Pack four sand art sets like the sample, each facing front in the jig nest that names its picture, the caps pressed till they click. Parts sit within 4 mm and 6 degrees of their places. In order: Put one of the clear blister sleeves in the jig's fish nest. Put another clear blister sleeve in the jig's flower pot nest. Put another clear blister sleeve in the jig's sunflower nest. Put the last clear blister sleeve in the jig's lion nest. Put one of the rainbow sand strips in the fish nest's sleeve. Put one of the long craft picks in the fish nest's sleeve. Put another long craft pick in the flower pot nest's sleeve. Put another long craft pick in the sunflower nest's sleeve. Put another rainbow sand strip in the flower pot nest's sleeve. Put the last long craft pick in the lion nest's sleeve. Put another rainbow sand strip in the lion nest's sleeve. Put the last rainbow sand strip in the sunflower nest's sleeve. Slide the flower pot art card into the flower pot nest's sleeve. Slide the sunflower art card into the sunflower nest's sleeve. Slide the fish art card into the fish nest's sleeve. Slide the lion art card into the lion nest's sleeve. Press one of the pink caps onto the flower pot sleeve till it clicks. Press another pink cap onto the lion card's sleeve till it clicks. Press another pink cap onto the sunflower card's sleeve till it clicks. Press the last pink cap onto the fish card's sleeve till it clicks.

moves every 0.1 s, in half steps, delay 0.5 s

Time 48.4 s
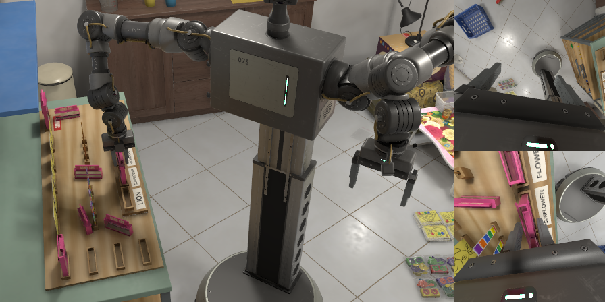C539 R408837649500600500596500527038e394718686 L589721488500600500413500549110e635640533

R502464501
R498462493
R493462477
R488470457
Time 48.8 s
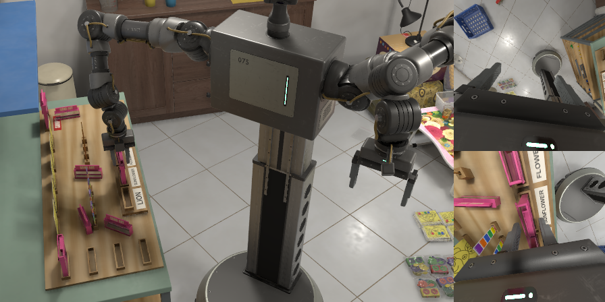C539 R408836649500600500596500527038e394718686 L590721488500600500413500549110e635640533

R481486440
R476498420
R470500403e471532424
R467500390e470530408
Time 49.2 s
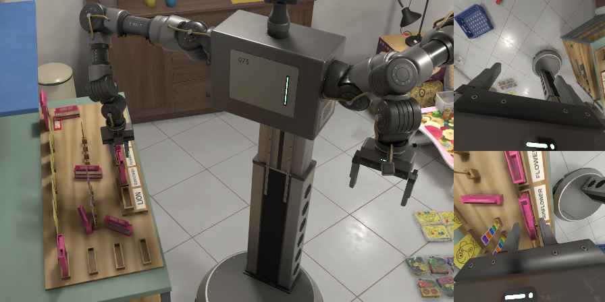C539 R408827647500600500596500527038e395713690 L590721489500600500413500549110e635640533

R464500390e476528405
R467502390e480526403
R468502388
R465502389
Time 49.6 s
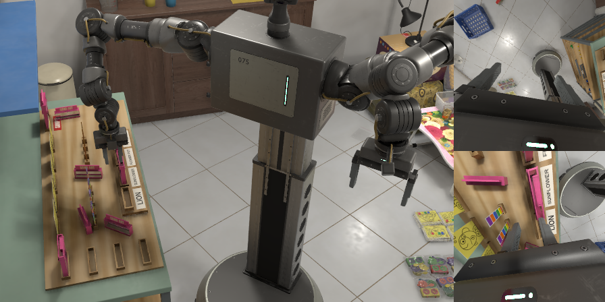C539 R404825634501600500596499527038e392717684 L590721489500600500413500549110e635640533

R465502389
R466502392
R468504391
R468508391
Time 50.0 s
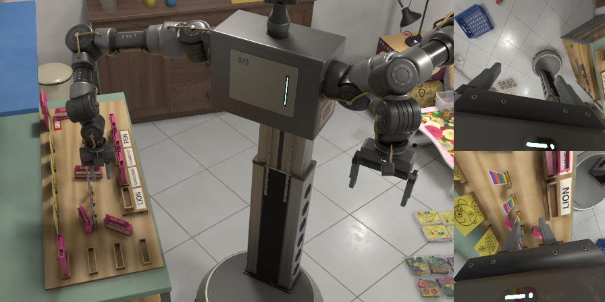C539 R396825608501600500596499527038e386724659 L590721488500600500413500549110e635641533

R467512390e521512389
R467514390e529510385
R467518393e540516381
R468518398e549518386
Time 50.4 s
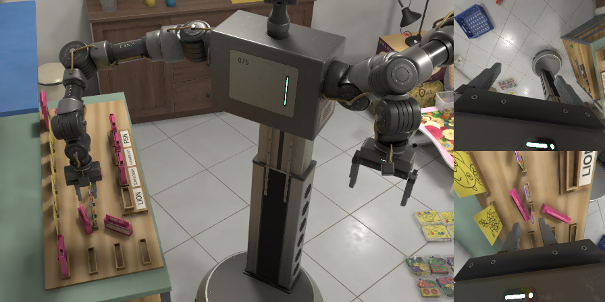C539 R389826585501600500596499527038e387728638 L589721488500600500413500549110e635641533

R471516414e554516392
R478512434
R484510452
R489506471
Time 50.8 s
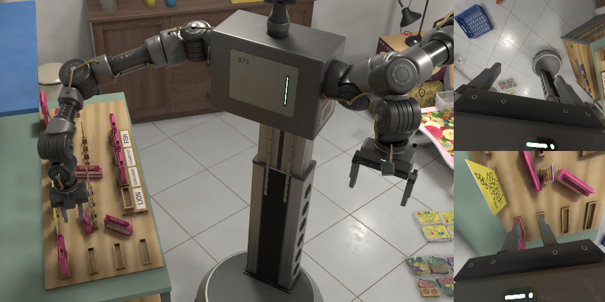C539 R382829563501600500596499527038e393731614 L590721488500600500413500549110e635640533

R494502488
hold
hold
hold
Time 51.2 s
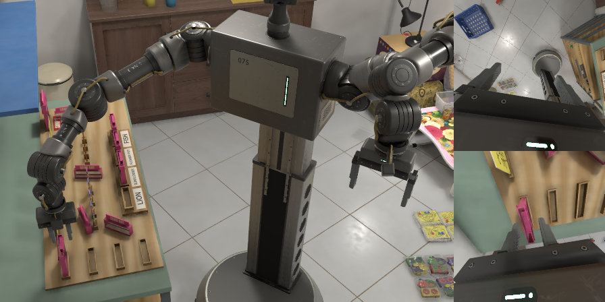C539 R378831548501600500596499527038e401734598 L590721488500600500413500549110e635640533

hold
hold
hold
R500512500
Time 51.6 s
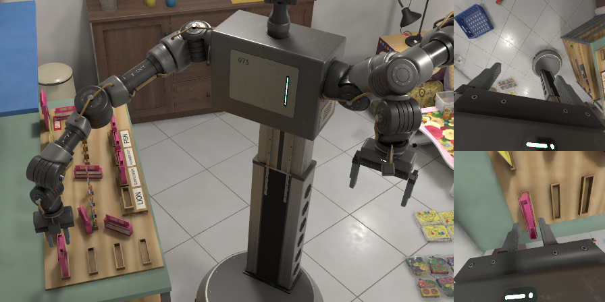C539 R377832546501600500596499527038e406735591 L590721488500600500413500549110e635641533

R500524500
R500532500
R500532500500498503500
R502530501
R500522500500500500500
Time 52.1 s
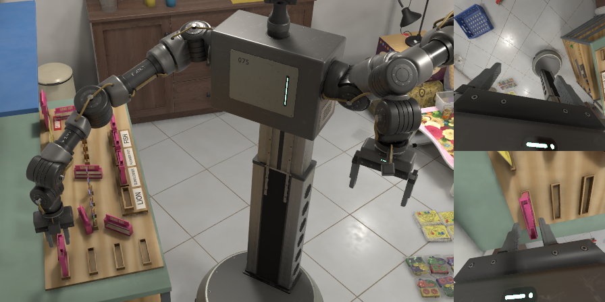C539 R377832546500600500596500527038e407736591 L590721488500600500413500549110e635641533

R500512500
hold
hold
R498500499500500500462
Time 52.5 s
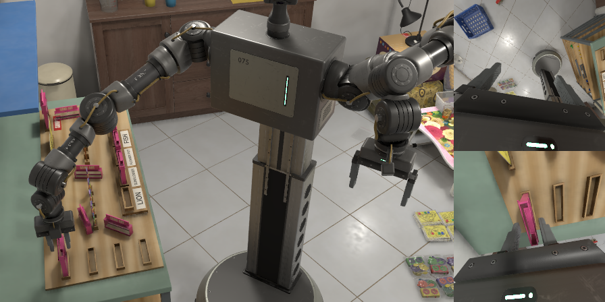C539 R377838546500600500596500527038e411740588 L590721488500600500413500549110e635641533

hold
R500500500
hold
hold
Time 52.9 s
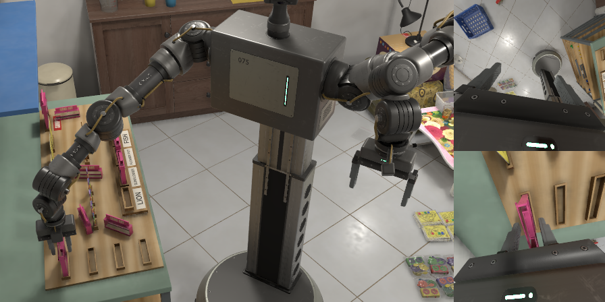C539 R377841546500600500596500527038e415743586 L590721488500600500413500549110e635641533

hold
R500498500
R500486500
R500470503
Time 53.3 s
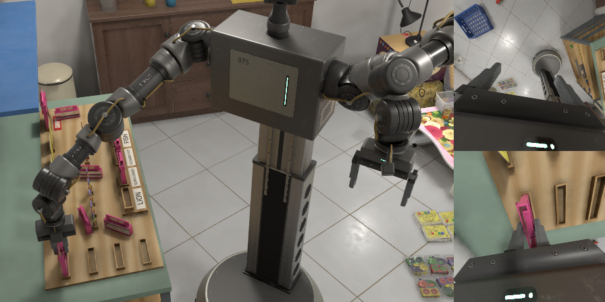C539 R377841546500600500596500527020e416743585 L590721488500600500413500549110e635641533

R506454512
R511444521
R517430534
R524424547
R533426559e443454592
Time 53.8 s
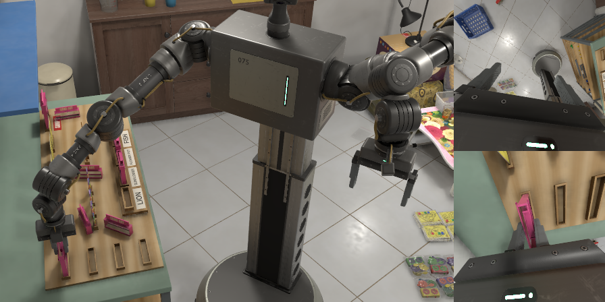C539 R377839546500600500596500527020e412741588 L590721488500600500413500549110e635641533

R540432569e452454594
R542438573500500500500e459446588
R542448576501500498500e469444575
R545458581e476454573
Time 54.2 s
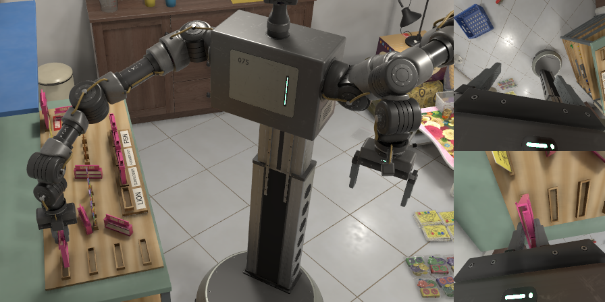C539 R379827551499600500596501527020e397731605 L589721488500600500413500549110e635641533

R547468585e482464572
R548486588e486474573
R548500588e490486571
R548518588
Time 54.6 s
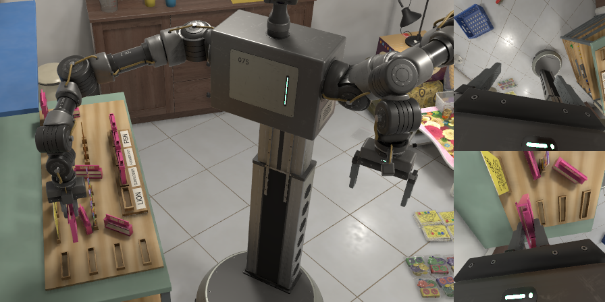C539 R387813565498600499596502527020e388720623 L590721488500600500413500549110e635640533

R546528584
R546542584
R544548580
R544556580
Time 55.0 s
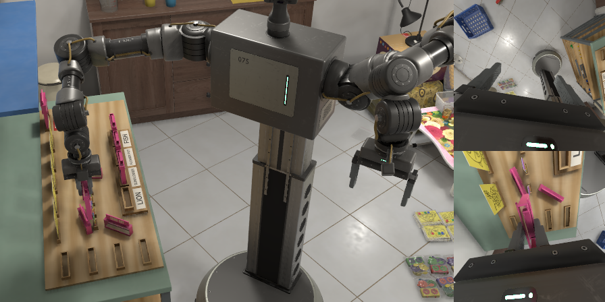C539 R395807580499600500596501527020e385715634 L590721488500600500413500549110e635640533

R542554576
R537548567
R530540556
R523530541
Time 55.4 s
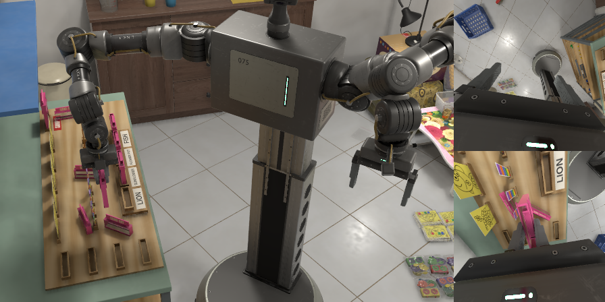C539 R405814599499600500596501527020e385719650 L590721488500600500413500549110e635641533

R516522528
R509512515
hold
hold
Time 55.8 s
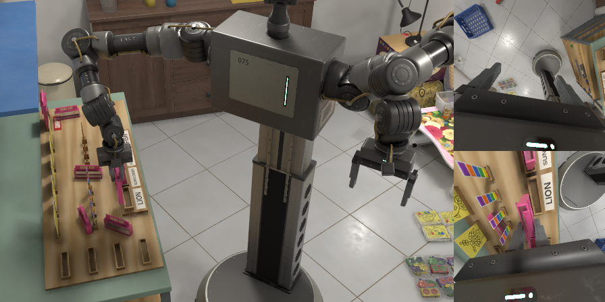C539 R413824613499600501596500527020e386723657 L590721488500600500413500549110e635641533

hold
hold
hold
hold
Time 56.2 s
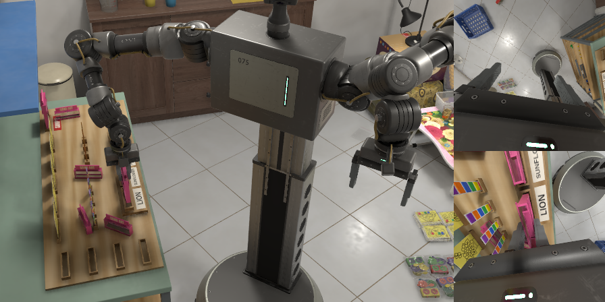C539 R416829620500600500596500527020e387725661 L590721488500600500413500549110e635641533

R500502500
R500506500
R499508502499500502500
R499510502
R500516500
R500520500
R500510500
R500496500
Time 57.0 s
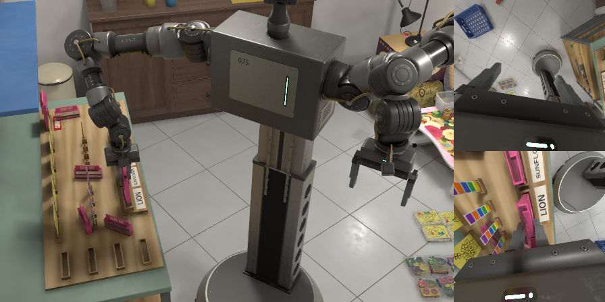C539 R416829620500600500596500527020e387725661 L590721488500600500413500549110e635641533

R500502500
R502518501
R502524501
R500518500
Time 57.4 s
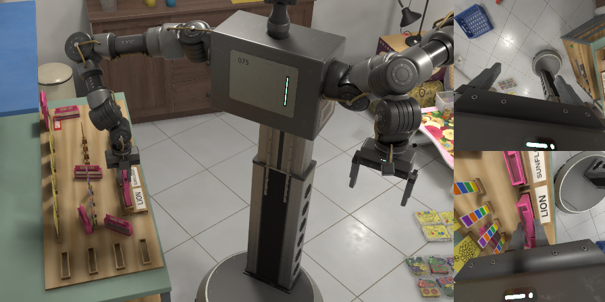C539 R416833620499600500596501527020e387727661 L590721488500600500413500549110e635641533

R498510499
R500504500
hold
hold
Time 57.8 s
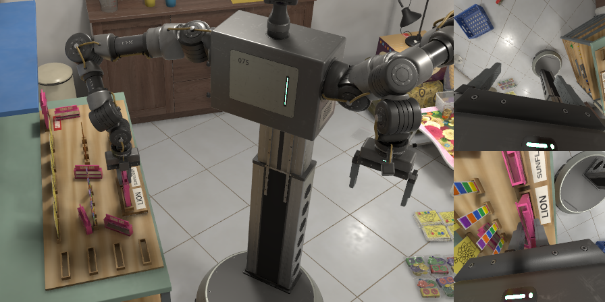C539 R416835620499600500596501527020e387729660 L590721488500600500413500549110e635641533

R500500500500500500518
R500500500
hold
hold
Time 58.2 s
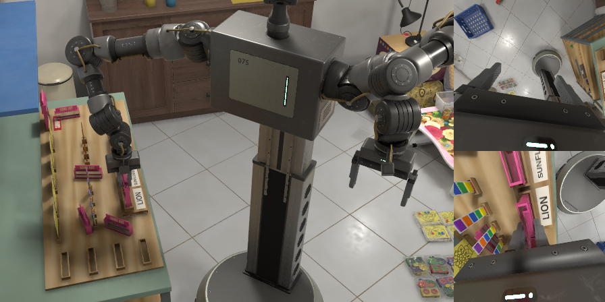C539 R416837620499600500596501527020e387729660 L589721488500600500413500549110e635641533

R500492500
R500476500
R500466500
R500462500
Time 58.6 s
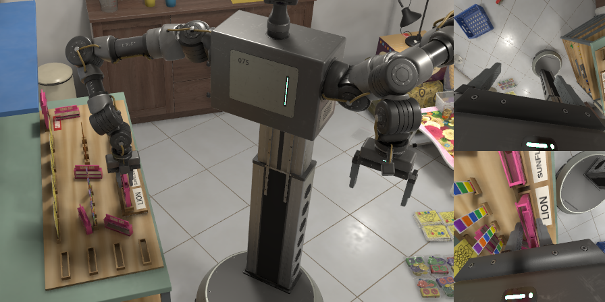C539 R416837620499600500596501527035e387729660 L590721488500600500413500549110e635641533

R494464501500500500482
R480464500
R462474500
R444490500501500498500
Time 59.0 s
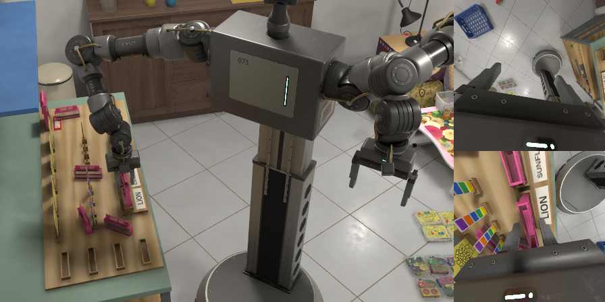C539 R416834620499600500596501527038e387727661 L590721488500600500413500549110e635641533

R428504502
R412510499
R409512500e499486507
R419510500
